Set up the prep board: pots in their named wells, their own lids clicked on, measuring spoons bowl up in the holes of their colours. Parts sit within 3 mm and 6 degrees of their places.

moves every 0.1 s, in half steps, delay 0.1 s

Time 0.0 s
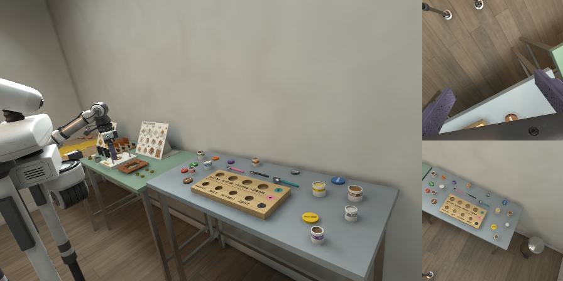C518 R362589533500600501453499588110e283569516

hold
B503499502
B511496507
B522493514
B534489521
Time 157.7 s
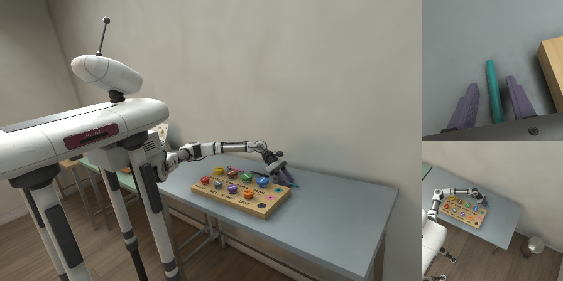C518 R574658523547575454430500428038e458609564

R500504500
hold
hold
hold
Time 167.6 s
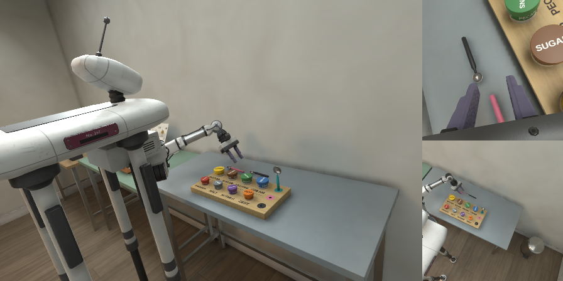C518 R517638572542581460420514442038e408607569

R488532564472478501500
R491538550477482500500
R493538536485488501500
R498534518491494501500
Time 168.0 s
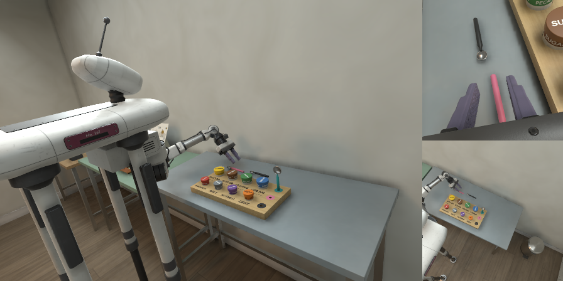C518 R515644583549573452429502430038e408614568

R499522508
R501512503500498500500
R500504500
hold
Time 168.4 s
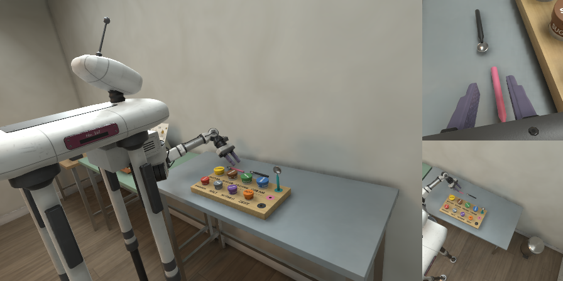C518 R514648585549572452430500428038e409617567

hold
hold
R501516496
R503534492e497512497
R505544493
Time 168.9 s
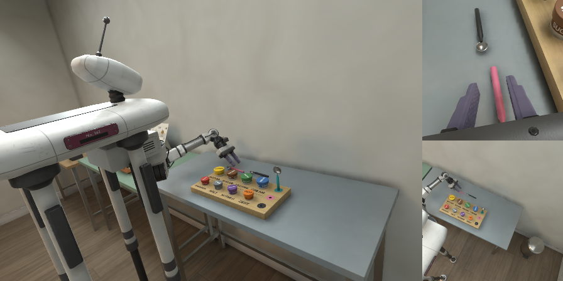C518 R514650584549572452430500428038e409618567

R503540497
R501530498
R500520500500500500462
R499510502
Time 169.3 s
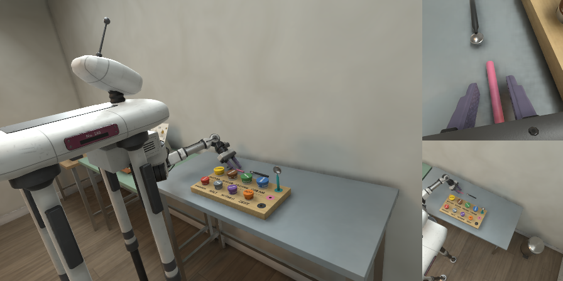C518 R515658584549572452430500428038e409622566

R500506500
hold
hold
hold
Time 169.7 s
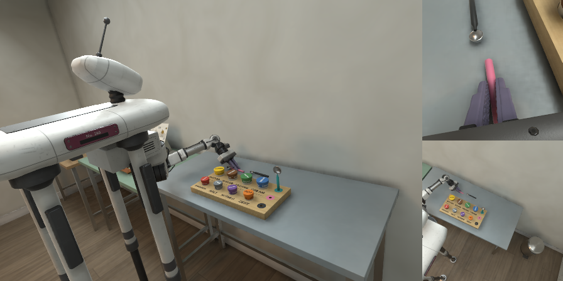C518 R515659584549572452430500428010e409622566

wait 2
R500478494502500501500
R503456486506504500500
R507436469515512499500
R510430448523520500500e497448514
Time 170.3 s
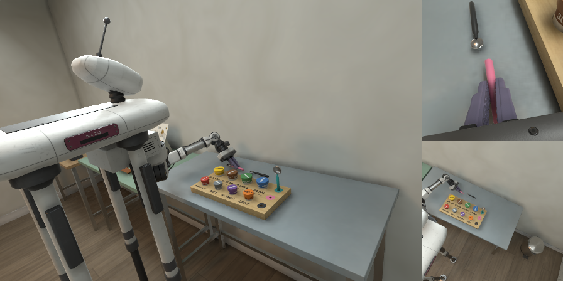C518 R516651581548574454428504431010e408619566

R512436436530522500500
R513446435532524501500
R516456433532524501500
R515460435532524501500
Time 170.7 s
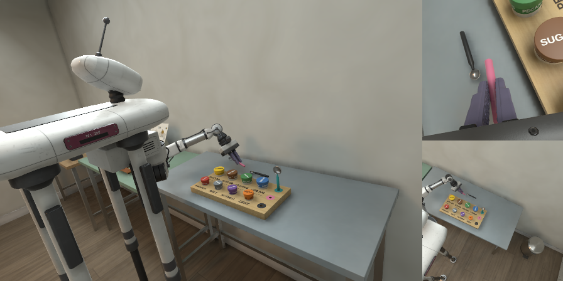C518 R518641570542583462419515443010e408611568

R516464433532526499500
R515466435530526500500
R515470435530524500500e527448508
R515472435532524501500
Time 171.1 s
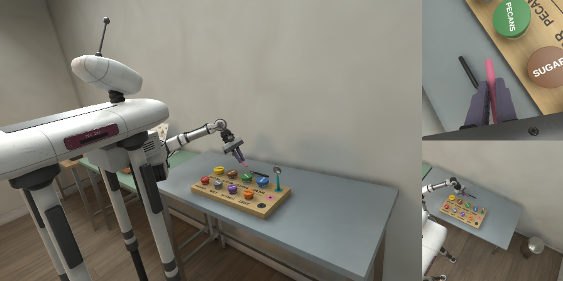C518 R522633557536590475411525463010e412602570

R515476435532524499500
R515480435532524501500
R516482438532524501500
R517484436532526501500
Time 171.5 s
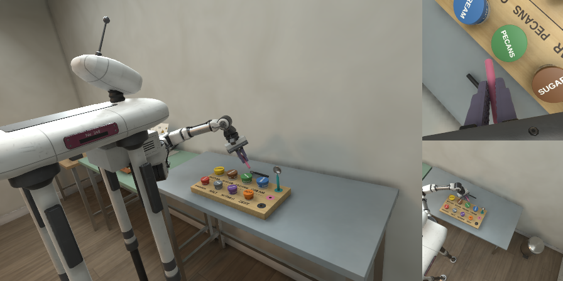C518 R525628542532594492406531487010e421590572

R517488436532526501500e553448496
R517494436532524501500
R518496438532524499500
R519498437530524498500
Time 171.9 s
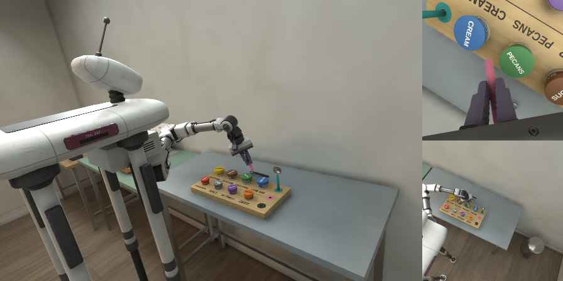C518 R529626531531595506405531508010e430582571

R517502436532524501500
R517506436532524501500e575454474
R519510437532524499500
R518512438532524499500
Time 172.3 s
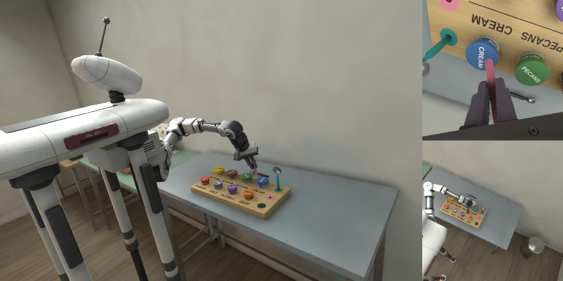C518 R533627518534592521408526530010e444573567

R519514437532524501500
R519516437532524501500
R519518435532526501500e587472446
R519520437532526501500e586472439
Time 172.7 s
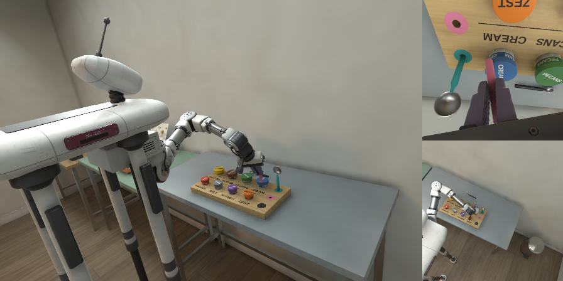C518 R537630504539585537417515553010e465566557

R520522439530524500500
R518526443528522499500
R515528452523518500500
R511528464517514500500
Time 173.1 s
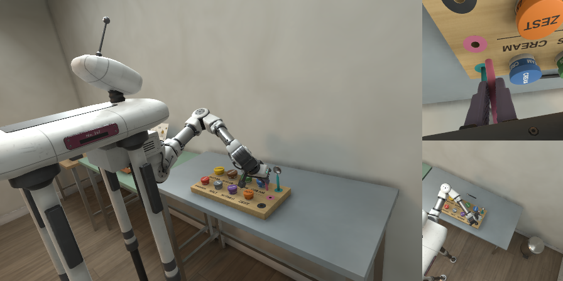C518 R541635493544577545425504566010e478563548

R506524479511508500500
R503518491
hold
R500502500
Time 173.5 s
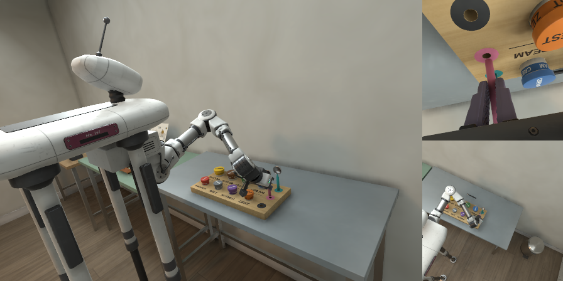C518 R542639490547574548428500570010e486565541

hold
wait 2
R500504500
R501508498e504498495
R501510498
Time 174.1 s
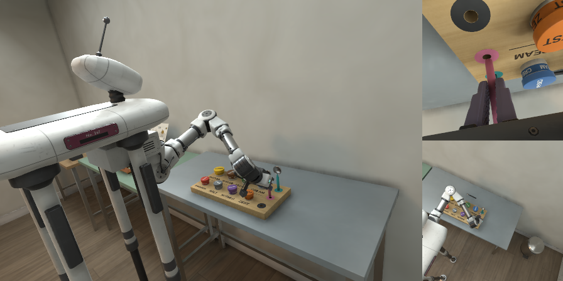C518 R542639489547574548428500570010e486565541

R501510498
R501512498
R501512498
R500512500
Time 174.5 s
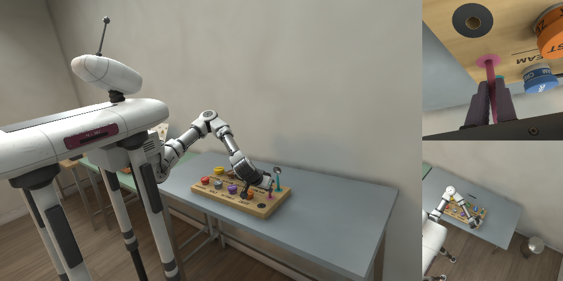C518 R542642489547574548428500570010e487566541

R500512500
R500514500
R500512500
R500510500
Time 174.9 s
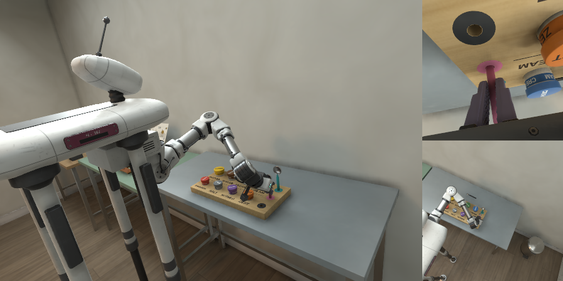C518 R542645489547574548428500570010e488568541

R500506500
hold
hold
R500500500500500500528
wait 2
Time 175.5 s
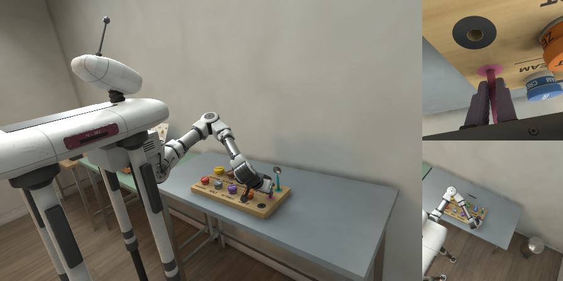C518 R542645489547574548428500570010e488569541

hold
hold
hold
hold
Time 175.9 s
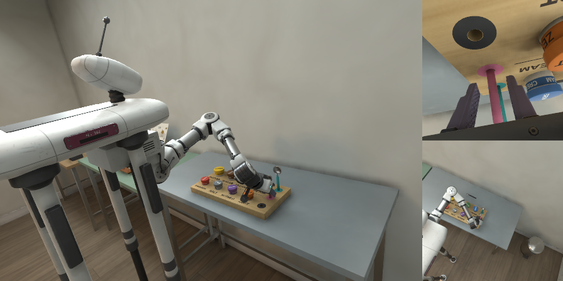C518 R542645489547574548428500570038e488569541

hold
hold
hold
R489484490
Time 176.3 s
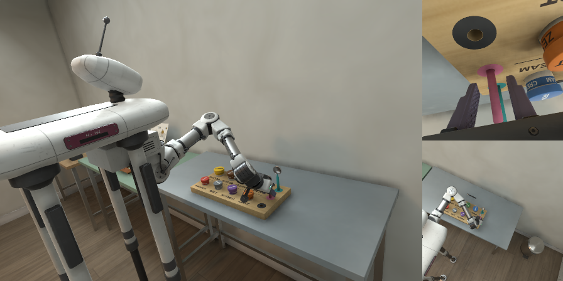C518 R542645489547574548428500570038e488569541

R478464479e500478489
R461438467498498499500e496466488
R451422465494494500500e488460493
R452418480483486500500e469466516
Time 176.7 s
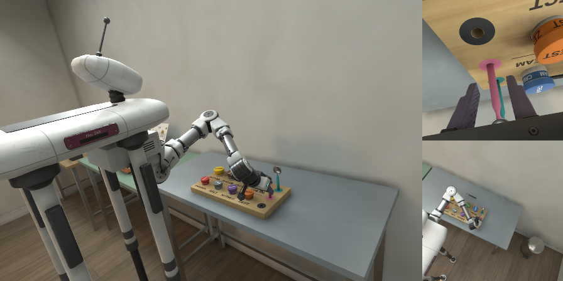C518 R538639485547574548428501569038e488565539

R461428501474480501500e452478538
R477446523468476501500e442500556
R489464536468476501500
R498480546468476501500
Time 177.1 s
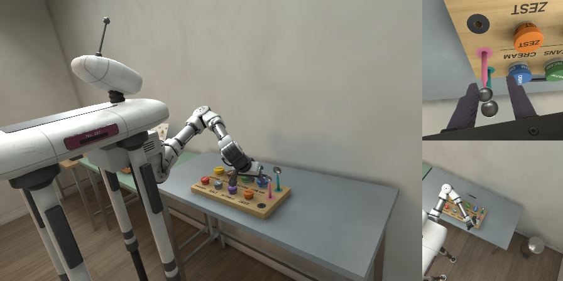C518 R530624484542581541420511560038e479560545

R503488550468476501500
R508492556466474500500
R511496557467476499500
R513498558468476499500
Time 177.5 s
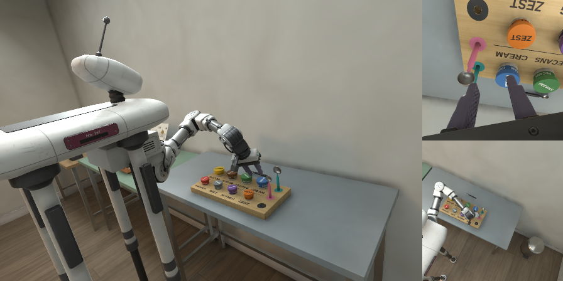C518 R530621494535589527412522541038e466567557

R511500557468476501500e440542536
R513502558468476501500
R511504557468476499500
R514506556468476499500
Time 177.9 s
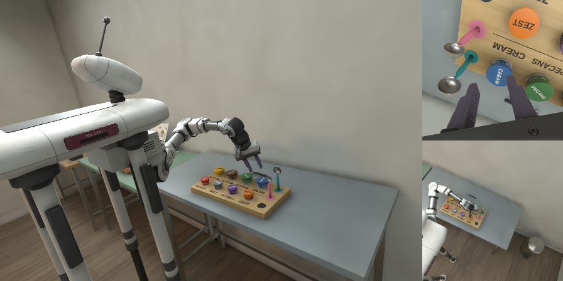C518 R533621508532594510406530517038e451579567

R514506556468476499500
R513508558466476500500
R513510558466476500500e455548513
R515510559468476499500
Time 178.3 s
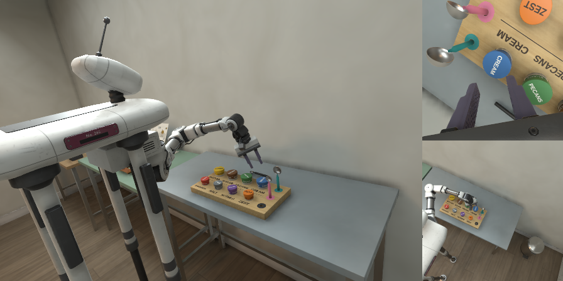C518 R535622518532595496405532497038e444588569

R515512559468476499500
R515514559468476499500
R515516559468476501500
R516516557468476501500
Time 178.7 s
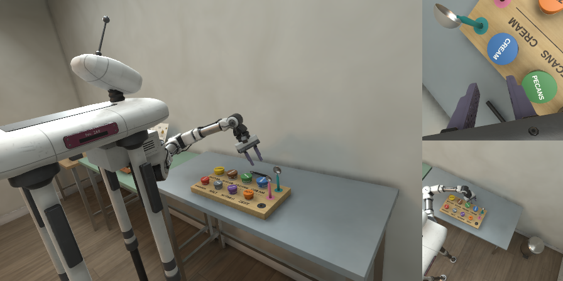C518 R538625530534592480408529474038e436598571

R515518559468474499500
R515522559468476499500e480542497
R515524559468476499500e482540496
R517528559468476501500e488544493
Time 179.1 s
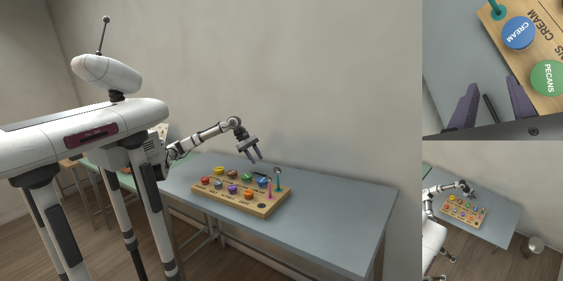C518 R540629541539586466414521453038e432607570

R516534561468476501500e493546491
R517548559468476499500e493550489
R516556557471478498500
R510558542477482498500
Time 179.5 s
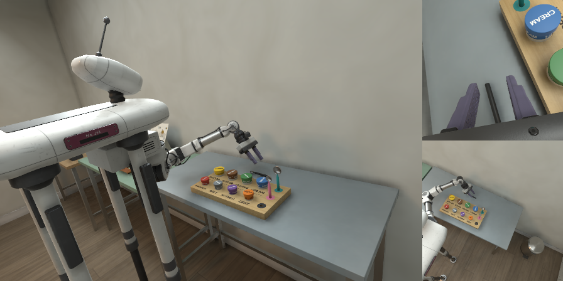C518 R543636553546576455423508436038e430616569

R508554526487488500500
R504540512494494500500
R502526505
R499512502
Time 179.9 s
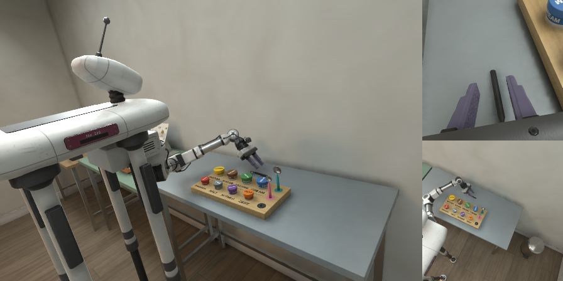C518 R545647559550571450430500429038e430624566

hold
hold
hold
R503516497
R506534494500498500500
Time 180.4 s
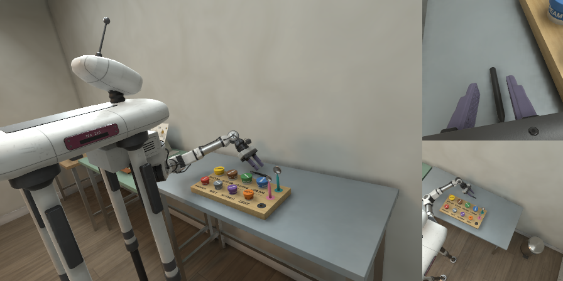C518 R545649560551570450430500429038e430625566

R507544492e498516493
R503540497500498500500
R500528500
R500520500500498500462
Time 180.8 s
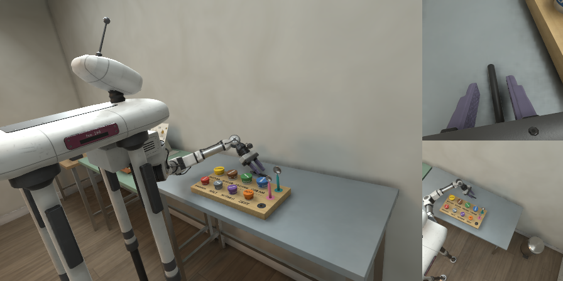C518 R546657559551570451430500428038e429629564

R500510500
R500506500
hold
hold
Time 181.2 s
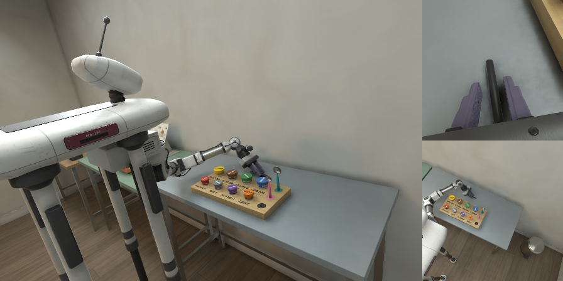C518 R546658558551570451431500428024e429630564

hold
hold
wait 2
R498480493504504501500
R495458483510508502500
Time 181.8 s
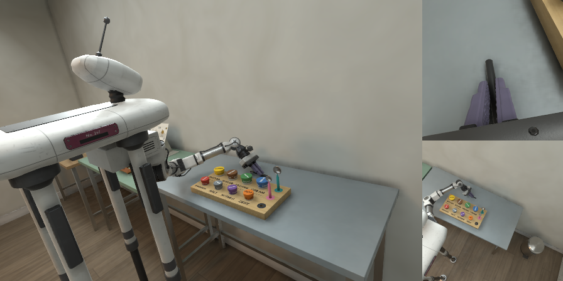C518 R546659558551570451431500428010e429630564

R491440465519514500500
R486436450528520499500
R484438443532524501500e501442520
R485444441532524501500e508440518
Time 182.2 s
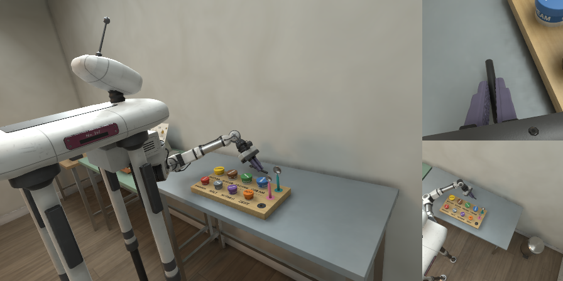C518 R544647551546578457423510436010e429623566

R485452441532524501500e512442515
R485454441532526501500e515444512
R485456441532526501500
R487458442532526501500
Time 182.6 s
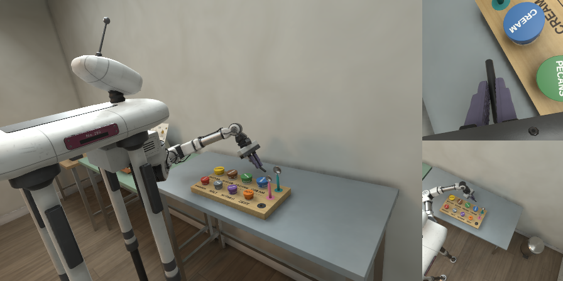C518 R541635538538587470413523457010e433608570

R486460444532524499500
R486462444532524499500
R486466444532524501500
R486470444533524501500
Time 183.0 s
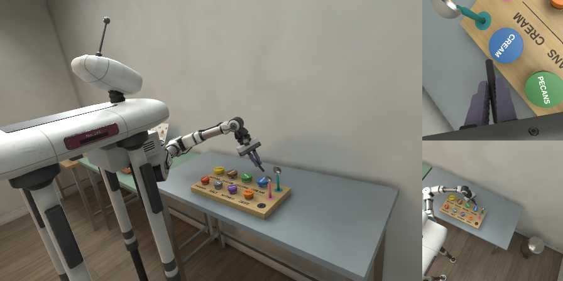C518 R539628528535592482408530475010e437600571

R487474447533524501500e536438494
R486476444532526501500e538438490
R488480445532526501500e541442487
R488484445532524501500e545444482
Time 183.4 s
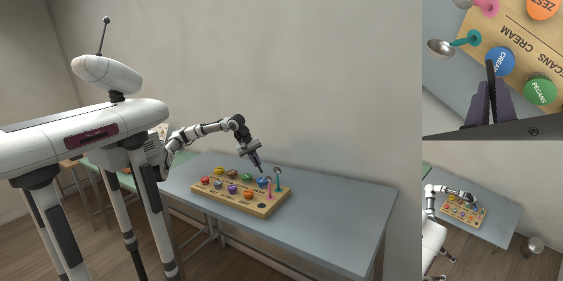C518 R536623517532595498405532499010e444588569

R488488445532524501500
R488490445534524500500
R488492445534524500500
R488496445532524501500
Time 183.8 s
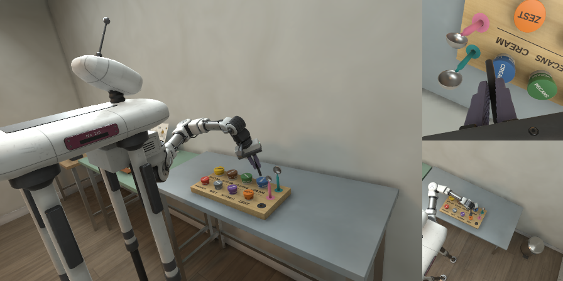C518 R534620506533593515407530522010e454577565

R490502445532524501500
R490504445532524501500
R490508445534524500500e561452450
R490512445532524499500
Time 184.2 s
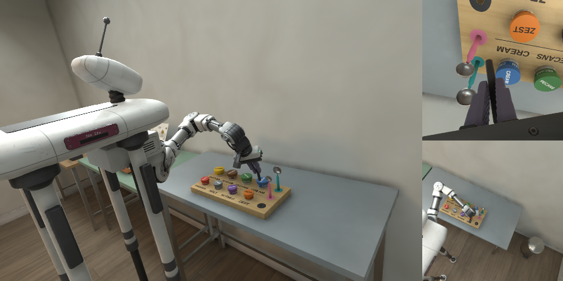C518 R532621494536589529412522543010e466568558

R490518445532524501500
R490526445532524501500
R490540445532524501500
R491554448530522500500
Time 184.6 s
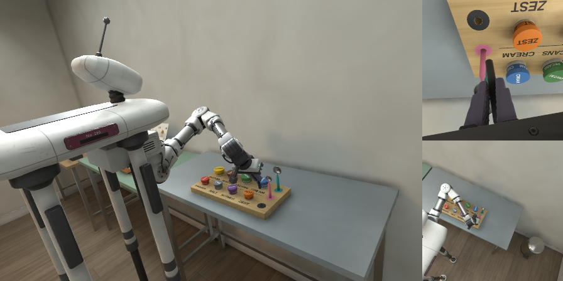C518 R531625483542580542421509561010e479561546

R495562462521516501500e559508436
R497560478513510500500
R499544491
R497528497502502501500
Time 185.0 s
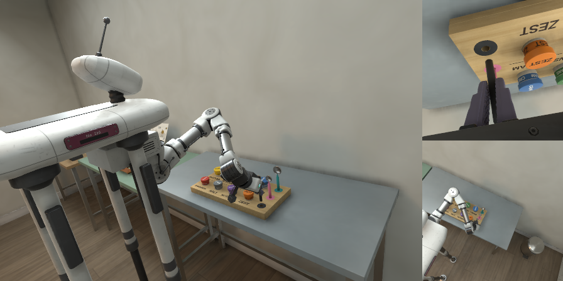C518 R530637476546574548428500569010e491562533

R498512499
hold
hold
R500500500
R501506498
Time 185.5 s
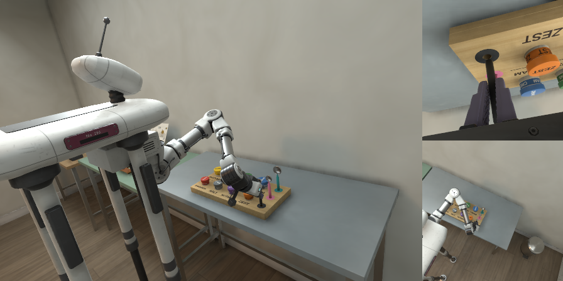C518 R530639476546574548428500569010e493564532

R503510497
R503512497
R503510499
R500512500
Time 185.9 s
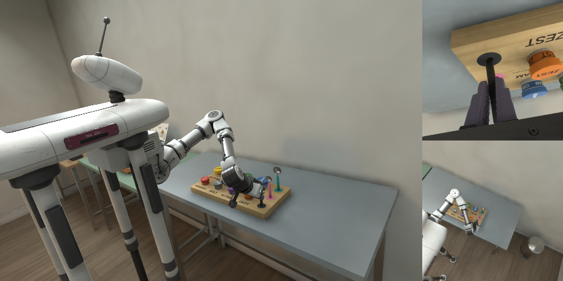C518 R530641476546574548428500569010e494566532

R500512500
R500514500
R500512500
R500512500
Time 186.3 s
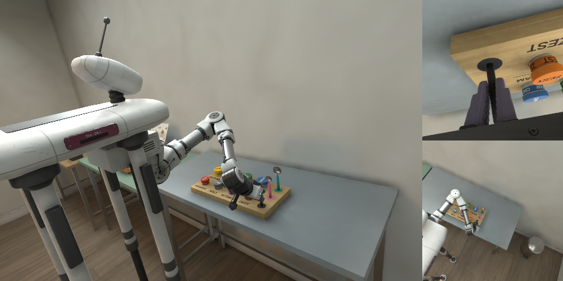C518 R530643476546574548428500569010e495567531

R500512500
R500510500
R500506500
hold
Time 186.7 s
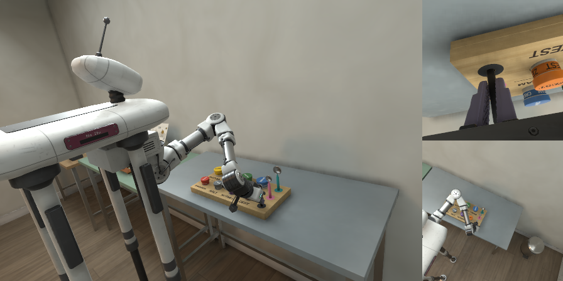C518 R530645476546574548428500569010e495569531

hold
R500502500500500500528
Re500494500
hold
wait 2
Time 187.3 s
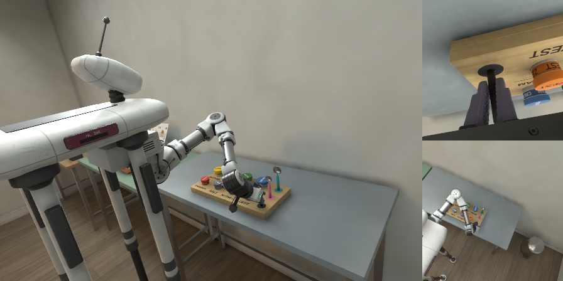C518 R530645476547574548428500570017e496568531

hold
hold
hold
hold
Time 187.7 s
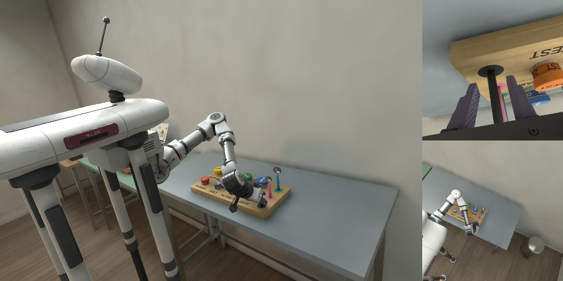C518 R530646476546574548428500570038e495568531

hold
hold
R491484488
R478464477
